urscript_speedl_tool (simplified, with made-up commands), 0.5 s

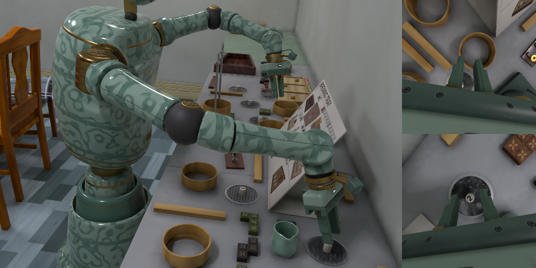R 329 563 655, 29 92 -25, -65 0 -76, 36. L 320 464 1324, 17 92 -34, -90 0 -44, 18. Base. Camera 618, 2 44 90, 100 -4 0

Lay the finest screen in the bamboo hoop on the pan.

right: speedl(in_tool([-0.026, -0.001, 0.054, 0.00, 0.00, 0.00]), a=5)
right: rq_move(172)
left: speedl(in_tool([0.000, 0.000, 0.000, 0.00, 0.00, 0.00]), a=5)
left: rq_move(214)
set_base([0.000, 0.000, 0.000])
